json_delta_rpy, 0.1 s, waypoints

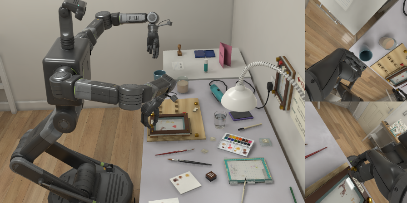R 410 -147 77, 0 0 -100, -88 -47 0, 12, tips 16 32 124, 24 60 125, 6 58 125, -10 43 56, -22 41 51. L 421 401 201, -9 -88 -47, -5 -46 88, 23, tips 15 -27 124, 24 -66 125, 6 -66 125, -10 -40 66, -21 -39 59. Base. Camera 513 -1607 1117, -5 85 -53, 100 3 -5

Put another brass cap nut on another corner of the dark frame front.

{"right": {"position": {"x": 0.0, "y": 0.1, "z": -0.2}, "rotation": {"roll": -0.1, "pitch": 0.1, "yaw": -1.1}, "grip": 0.00, "thumb": {"thumb_x": 0.8, "thumb_y": 12.0, "thumb_z": -3.2}, "index": {"index_x": -1.1, "index_y": -5.8, "index_z": -1.9}, "middle": {"middle_x": -0.4, "middle_y": -6.4, "middle_z": -2.8}, "ring": {"ring_x": -0.1, "ring_y": 0.3, "ring_z": -0.2}, "little": {"little_x": 0.8, "little_y": -1.4, "little_z": 1.3}}, "left": {"position": {"x": -0.5, "y": 0.5, "z": 0.1}, "rotation": {"roll": 0.1, "pitch": 0.0, "yaw": 0.4}, "thumb": {"thumb_x": 0.2, "thumb_y": 0.3, "thumb_z": 0.0}, "middle": {"middle_x": 0.0, "middle_y": -0.1, "middle_z": 0.0}, "ring": {"ring_x": 0.0, "ring_y": 0.0, "ring_z": -1.0}, "little": {"little_x": -0.6, "little_y": 0.0, "little_z": -0.6}}, "base": {"forward": 0.4, "left": -0.1, "turn_left": 0.0}}
